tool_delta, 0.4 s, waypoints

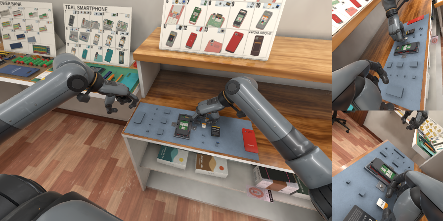R 164 496 413, 2 100 -1, -97 2 22, 10, tips 18 28 107, 26 65 109, 6 43 75, -13 40 67. L -165 398 402, -1 100 0, -86 -1 -52, 25, tips 17 -18 108, 27 -75 109, 6 -44 75, -13 -40 67. Base. Camera 507, 0 71 70, 100 0 0

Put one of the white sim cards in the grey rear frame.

R500500506500500500499t500499499i500500500m500500500r500500500 L500500500501499499500t500500500i500500500m500500500r500500500 B500500500
